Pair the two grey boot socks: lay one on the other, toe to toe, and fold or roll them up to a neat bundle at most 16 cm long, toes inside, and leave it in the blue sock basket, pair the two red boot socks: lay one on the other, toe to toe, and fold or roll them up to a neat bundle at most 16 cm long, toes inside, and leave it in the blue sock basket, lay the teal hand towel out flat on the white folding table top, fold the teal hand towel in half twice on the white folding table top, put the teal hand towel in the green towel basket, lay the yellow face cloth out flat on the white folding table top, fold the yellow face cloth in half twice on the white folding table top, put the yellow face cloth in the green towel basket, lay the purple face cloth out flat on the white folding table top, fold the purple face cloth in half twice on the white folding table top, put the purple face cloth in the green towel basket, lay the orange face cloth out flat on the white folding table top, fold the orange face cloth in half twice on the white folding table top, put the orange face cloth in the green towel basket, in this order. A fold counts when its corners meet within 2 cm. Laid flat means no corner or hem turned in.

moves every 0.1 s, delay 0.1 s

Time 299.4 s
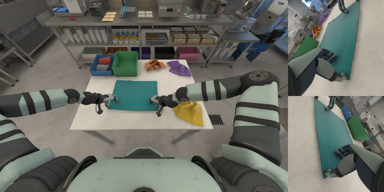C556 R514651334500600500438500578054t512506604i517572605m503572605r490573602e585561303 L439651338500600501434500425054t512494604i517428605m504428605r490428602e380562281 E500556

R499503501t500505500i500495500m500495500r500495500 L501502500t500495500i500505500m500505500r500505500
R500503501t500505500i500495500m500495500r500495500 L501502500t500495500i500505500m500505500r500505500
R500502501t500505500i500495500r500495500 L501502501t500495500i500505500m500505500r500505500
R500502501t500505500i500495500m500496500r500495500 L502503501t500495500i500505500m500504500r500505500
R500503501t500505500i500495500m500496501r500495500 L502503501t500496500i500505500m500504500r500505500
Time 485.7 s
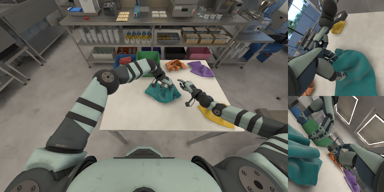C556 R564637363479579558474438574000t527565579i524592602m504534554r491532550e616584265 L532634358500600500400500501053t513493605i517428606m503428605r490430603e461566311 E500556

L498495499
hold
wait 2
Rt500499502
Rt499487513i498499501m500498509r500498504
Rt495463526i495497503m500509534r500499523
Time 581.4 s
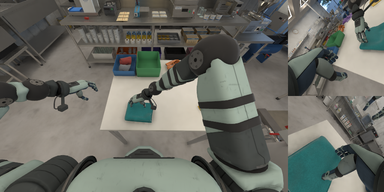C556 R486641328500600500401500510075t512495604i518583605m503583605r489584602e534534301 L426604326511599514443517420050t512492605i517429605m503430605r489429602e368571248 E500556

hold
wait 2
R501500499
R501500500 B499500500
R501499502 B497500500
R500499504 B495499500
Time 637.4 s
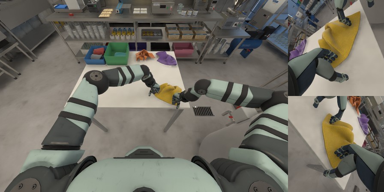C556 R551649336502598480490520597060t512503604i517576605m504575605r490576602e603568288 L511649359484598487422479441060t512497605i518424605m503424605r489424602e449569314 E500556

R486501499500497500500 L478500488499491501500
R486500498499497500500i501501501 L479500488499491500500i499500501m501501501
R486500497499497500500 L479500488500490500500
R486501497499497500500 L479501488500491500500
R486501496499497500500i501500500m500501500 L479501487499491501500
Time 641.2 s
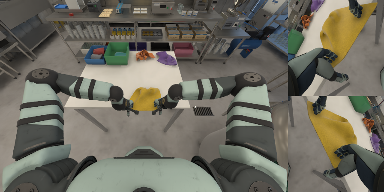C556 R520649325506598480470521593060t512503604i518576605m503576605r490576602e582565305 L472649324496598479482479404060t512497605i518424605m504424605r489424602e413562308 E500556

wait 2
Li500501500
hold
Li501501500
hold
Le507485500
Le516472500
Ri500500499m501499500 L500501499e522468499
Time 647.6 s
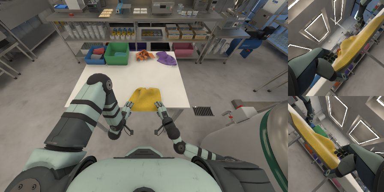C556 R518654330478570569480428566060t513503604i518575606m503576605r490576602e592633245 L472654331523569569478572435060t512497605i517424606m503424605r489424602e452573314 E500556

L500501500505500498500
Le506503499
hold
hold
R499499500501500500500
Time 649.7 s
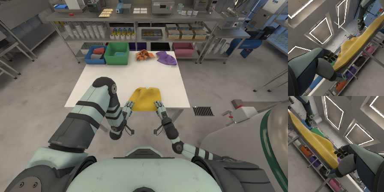C556 R518655331477565573481424562060t513503604i518575606m503576605r490576602e590634245 L473655332524564573480577439060t512497605i517424606m503424605r489424602e456577313 E500556

R498501503501500500500 L501501502
L500501501500501500500
R499500500
hold
L500499499
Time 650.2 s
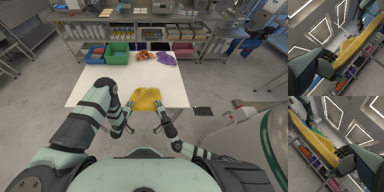C556 R517655333477564573481423561060t513503604i518575606m503576605r490576602e589635246 L474655334525564572479577439060t512497605i517424606m503424605r489424602e457577313 E500556

Rt500502500i500501500m500498500r500498500 Lt500499500m500502500r500501500
R500498498t500505500i500497500m500495500r500495500 L499497498t500496500i500504500m500505500r500504500
R500496497t500505500 L499496498499500501500
R500495497t500505500m500495500r500495500 L499495498t500496500m500505500r500505500
R500495498t500505500i500498500m500495500r500495500 L499496498t500496500i501504500m500505500r500505500
R500496498i500497500m500495500r500495500 L499496498499499500500t500496500i501504500m500505500r500505500
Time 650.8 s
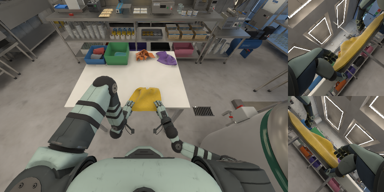C556 R517654332477564573481423561052t513508604i518573606m503571605r490571602e590635246 L474654333524565572479576438052t512493605i517428606m503429605r489428602e457575313 E500556

R500495498t500504500m500495500r500495500 L499495498t500496500i500504500m500505500r500505500
R500495497t500504500i500497500m500495500r500495500 L499495497499500501500t500496500i500504500m500505500r500505500
R500496497t500504500i500497500m500495500r500495500 L499496497t500496500i500505500m500505500r500505500
R500497497t500504500i500496500m500494500r500495500 L499497498499500500500t500496500i500505500m500505500r500506500
R500497497500501499500t500504500i500496500m500494500r500495500 L499497498498500500500t500496500i500505500m500505500r500506500
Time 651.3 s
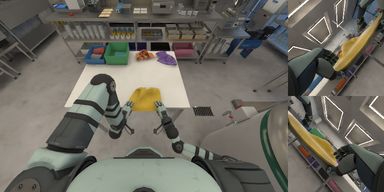C556 R517652332477564573481423561040t513514604i518569606m503563606r490563602e591634246 L474652332523567571478575437040t512488605i518434606m503436605r489435602e456573313 E500556

Rt500504500i500495500m500494500r500495500 L498498497t500496500i500506500m500505500r500506500
R500498497500500500500t500504500i500494500m500494500r500495500 L499498497499500500500t500496500i500506500m500505500r500506500
R500498497t500504500i500494500m500494500r500495500 L499498497t500495500i500506500m500505500r500506500
R500498497t500504500i500493500m500494500r500495500 L499497498499500500500t500495500i500506500m500505500r500506500
R500498498t500504500i500493500m500494500r500495500 L498498498499500501500t500495500i500506500m500505500r500506500
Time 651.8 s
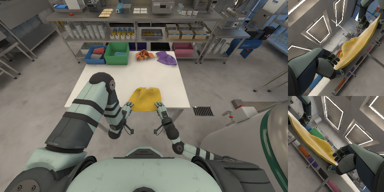C556 R518651331478564573481424562026t513519605i518561606m503554606r490556602e591634245 L473651331523568569478573435026t513482605i518443606m503444605r489445603e456571313 E500556

R500498498t500504500i500493500m500494500r500495500 L499498497499500501500t500495500i500506500m500505500r500506500
R500498498t500505500i500493500m500494500r500495500 Lt500495500i500506500m500505500r500506500
R500499497t500505500i500493500m500494500r500495500 L499499498t500495500i500507500m500505500r500506500
Rt500505500i500493499m500494499r500495500 Lt500494500i500507500m500506500r500506499
Rt500505500i500492499m500494499r500495500 L499500498499500500500t500494500i500507500m500506500r500506499
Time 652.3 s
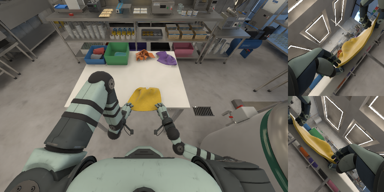C556 R518651330478564573481424562011t513525605i518551606m503546606r490548602e591634245 L473651331523570568477572434011t513475605i518451606m503451606r489454603e455570313 E500556

R500500498t499505500i500493500m500494500r500495500 L499500498t500494500i500507499m500506500r500506500
Rt499505500i500495500r500494500e499499496 L499500498t500494500i500507498m500506500
Rt500506500i500494499r500494500 L499500498t500492499m500506499
R499500498t500508499i500494498 L499500498t501489497i499507498m500504498
R500500498t500509499 L499500498499500500500t501482494i498512495m501507496
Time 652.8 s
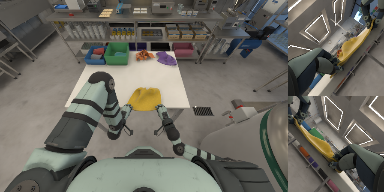C556 R518651329478564573481423562000t513529606i518544606m503540607r490540603e591634244 L473651330523570568477571434003t513472606i519457606m503457607r489461603e455570313 E500556

R500500498t500511497i499494498m501495498 Lt502476491i497515494m501508495
Rt501517494i498490496m501493496 L499500498
Rt502522491i498486494m501492495
L499500499m501508496
hold
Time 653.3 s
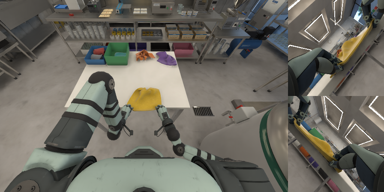C556 R518652329477564573481423562000t512531606i517543606m502540606r490538603e591634244 L473651330523571567477571433001t513471606i522458606m503457606r489461603e455570314 E500556

hold
hold
hold
L499499500
R500497500499500499500 L500497500499499500500
R499494502498500499500 L500495501498498501500
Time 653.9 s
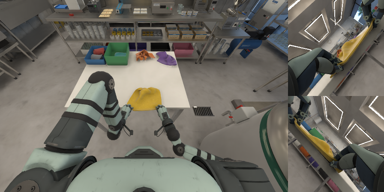C556 R518652329478565573481424562000t511531605i514543606m502540606r490538603e591634244 L473651330522571567477571433000t513471606i522458606m503458606r489461603e456570314 E500556

R499489505496500499500 L500491504497496501500
R498485507494500498500 L501487507495495502500
R498484508493500498500 L501484509493495502500
R498484510493499498500 L501484509492495502500
R498484511494498498500 L501485510490496502500
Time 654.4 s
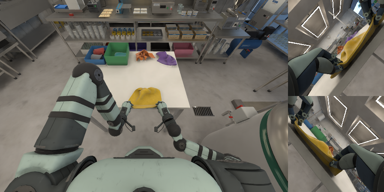C556 R518646332479572567479430569000t511531605i514543606m502540606r490538603e592633248 L473646333515577562481563425000t513471606i522458605m503458606r489461603e448560313 E500556

R498485511494498498500 L502485511489498502500
R498487510495498498500 L502487510490499502500
R498489509496498498500e504493514 L504490508491499501500
R498491508496499499500 L506492506492500500500
R499493506497499499500 L508493503494501499500
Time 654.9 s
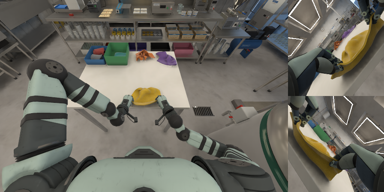C556 R517639338480578559474438574000t511531605i514543606m502540606r490538603e594629257 L474640338510588547483548414000t513471606i522459605m503458606r489461603e421554309 E500556

R500495504498499499500 L503493504497500500500
R501496503498499499500 L500493505498500501500
R500496503 L505493504498501501500e482551484
R500496503498499500500 L504493504497500501500e491561486
R499496504498499500500 L495494507497498501500e499558484
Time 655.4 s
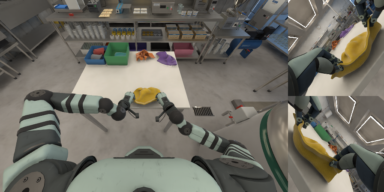C556 R517637340481581555472441576000t511531605i514543606m502540606r490538603e596626261 L476638340509591541481542411000t513471606i522459605m503458606r489461603e398581301 E500556

R500496506498499499500 L494493509496497501500e512552490
R499496506497499499500 L496494509494497501500e521537501
R500495507496499499500 L498494509493498501500e521506511
R500495508496498499500 L500495509493499502500e513475520
R500495509496498498500e505485517 L499495510493498503500e508458521
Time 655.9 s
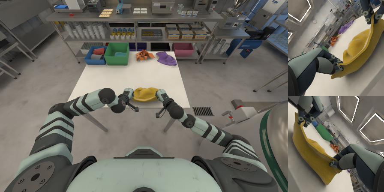C556 R518635344481584551470446579000t511531605i514543606m502540606r490538603e598621266 L474635345506595531484532407000t513471606i521459605m503458606r489461603e404602298 E500556

R501496507497499498500e504485515 L498495508494498502500e505463514
R500498504498500499500e503488511 L498496505496499501500e502478507
Le500491502
hold
R500500499
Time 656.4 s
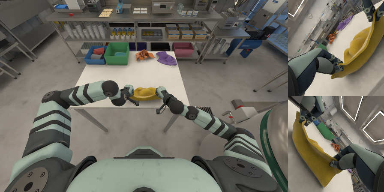C556 R518634347482587547469450581000t511531605i514543606m502540606r490538603e600615272 L474634348504597524485524404000t513471606i521459605m503458606r489461603e406587304 E500556

L500499499
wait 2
R500495501 L500495501
R499490504 L500490504502501500500e499489500
R499481509e501484516 L500482508503502500500e494479501
R499475513501499501500e501478521 L499475513504503499500e490474497
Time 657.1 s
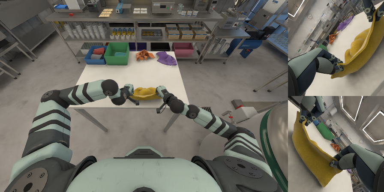C556 R518632348482586547469450581000t511531605i514543606m502540606r490538603e600614273 L474632349504597525485525404000t513471606i521459605m503458606r489461603e405585305 E500556

R499468518e499475524 L499468518505504499500
R499465522e496472528 L500464521506505499500
R499463524501499500500 L500463523507505498500
R500465525e493474523 L500465524507505498500
R500464526502500501500e493474520 L500465525507505498500
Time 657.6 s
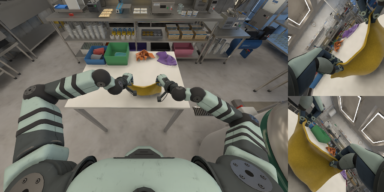C556 R518616358481585548469448579000t511531605i514543606m502540606r490538603e599601286 L474616359508594533478534409000t513471606i521459605m503458606r489461603e401575303 E500556

R500466527502500501500 L500466526507505498500
R499467528502500501500 L500467528507505498500
R500468530502500500500 L500468530507506497500
R500470532502500500500 L500471531507505497500
R500471533e481488517 L499473532507504498500
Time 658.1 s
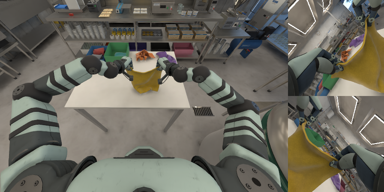C556 R518599374480584551469445578000t511531605i514543606m502540606r490538603e594589295 L474599375515589543471546416000t513471606i521459605m503458606r489461603e399571301 E500556

R500474534501500501500 L500475533506503498500
R500477534502500501500 L500477534505502498500
R500479533 L501479533505502498500
R500483529 L501483528504502498500e515499509
R500488520 L500489519503501499500e512502507
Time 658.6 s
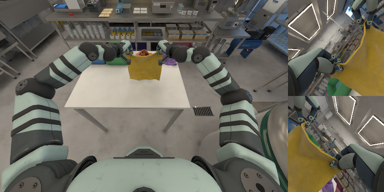C556 R519586392479583552470444577000t511531605i514543606m502540606r490538603e585582303 L474586393520584551469555422000t512471606i521459605m503458606r489461603e404568304 E500556

R500492511501500500500 L500494511
R501496504 L500497504
hold
L500499499
hold
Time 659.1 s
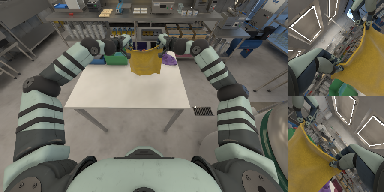C556 R519583399479582553470443576000t511531605i514543606m502540606r490538603e581579305 L474583399521582553469557424000t512471606i521459605m503458606r489461603e407568306 E500556

hold
hold
R500499499
L501499498
hold
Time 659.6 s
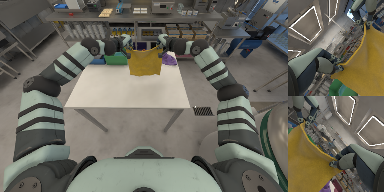C556 R519583399479582553470443576000t511531605i514543606m502540606r490538603e581579305 L474583400521582553469557424000t512471606i521459605m503458606r489461603e407568306 E500556

hold
L500499498
hold
hold
hold
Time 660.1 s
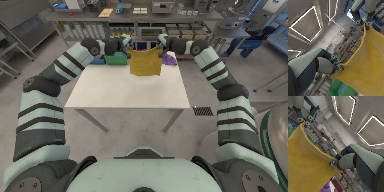C556 R519583399479582553470443576000t511531605i514543606m502540606r490538603e581579305 L474583399521582553469557424000t512471606i521459605m503458606r489461603e407568306 E500556

hold
hold
hold
hold
hold
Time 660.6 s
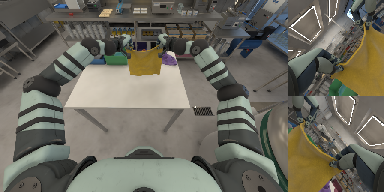C556 R519583399479582553470443576000t511531605i514543606m502540606r490538603e581579305 L474583399521582553469557424000t512471606i521459605m503458606r489461603e407568306 E500556

hold
hold
hold
hold
hold
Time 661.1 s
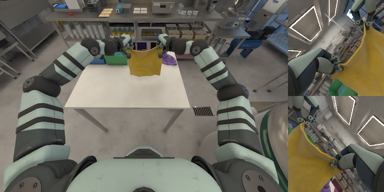C556 R519583399479582553470443576000t511531605i514543606m502540606r490538603e581579305 L474583399521582553469557424000t512471606i521459605m503458606r489461603e407568306 E500556

hold
hold
hold
hold
hold
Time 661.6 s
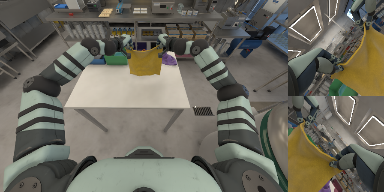C556 R519583399479582553470443576000t511531605i514543606m502540606r490538603e581579305 L474583399521582553469557424000t512471606i521459605m503458606r489461603e407568306 E500556

hold
hold
hold
hold
R500499505 L500499505
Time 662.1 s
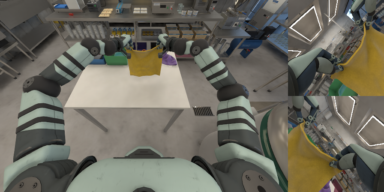C556 R519583399479582553470443576000t511531605i514543606m502540606r490538603e581579305 L474583399521582553469557424000t512471606i521459605m503458606r489461603e407568306 E500556

R500500513501501500500 L500499513
R500501523e483499508 L500501524501501499500
R501503529502501500500e478499509 L500503529
R500506523 L500507523501500499500
R500510511 L500510511502500499500
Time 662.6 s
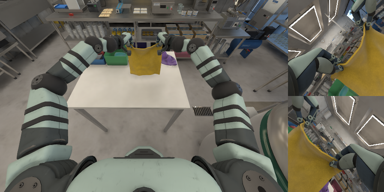C556 R519584408479581554470442576000t511531605i514543606m502540606r490538603e575578308 L474584409523582553468558425000t512471606i521459605m503458606r489461603e414568309 E500556

R500516492 L500516492
R500523477501500501500 L499522477e482520494
R500527469 L499526469
R500527468 L500527468
R500525469 L500525470
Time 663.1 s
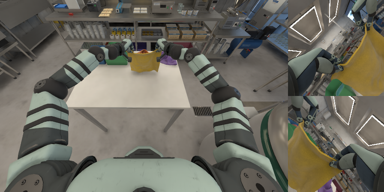C556 R519593404479581555471441575000t511531605i514543606m502540606r490538603e580585305 L474593404523581554469559426000t512471606i521459605m503458606r489461603e409574307 E500556

R500526470500499500500 L500526470500501500500
R500524471e515518485 L500523470
R501524470e514518484 L499524470e485515488
R501523469500499500500e514515484 L499523470500501500500e487516488
R500524470e513514484 L500523470
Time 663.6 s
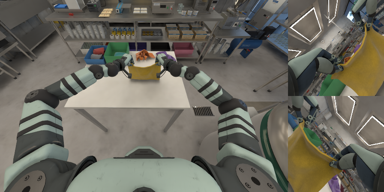C556 R519607389479580555471441575000t511531605i514543606m502540606r490538603e590595297 L474607389523580555468559426000t512471606i521459605m503458606r489461603e398581300 E500556

R500523470e512513484 L500523470500501500500
R500524470499499500500e512512484 L500524470
R500523470e512512483 L499524470500501500500
R501523470500499500500 L499523469500502500500
R501523469 L499522469
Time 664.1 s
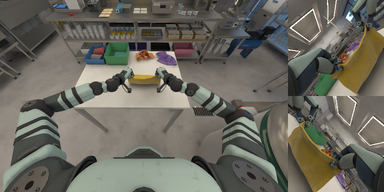C556 R518620373478581554469441575000t511531605i514543606m502540606r490538603e597601288 L474620374524581554467559426000t512471606i521459605m503458606r489461603e392588293 E500556

R501523469500499500500 L500523469500501500500
R500523470500498501500 L500523471500501500500
R501524471e506514482 L499523471
R501524470501499500500e504516481 L499523470501501499500
R501523470e503515481 L500523469
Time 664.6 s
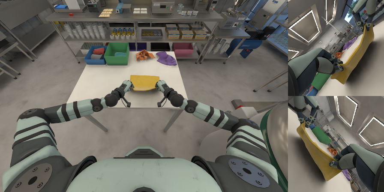C556 R518632358476581554468441574000t511531605i514543606m502540606r490538603e602607278 L473632358525581553465559427000t512471606i521459605m503458606r489461603e387595287 E500556

R500522470502499500500 L499522470501501499500
R501524470502499501500 L499524470502501499500e499521485
R501522472 L499521473e501521486
R501518477501500501500 L500518477502501499500
R500513483 L500513483
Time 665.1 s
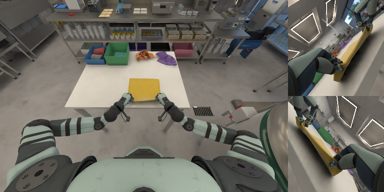C556 R519645343475579555467439572000t511531605i514543606m502540606r490538603e603614268 L473645343527579554465561429000t512471606i521459605m503458606r489461603e386605279 E500556

R500508490501500500500 L500508490
R500504495 L500503495
hold
R500499499
hold
Rt503521492r500501500 Li495511495
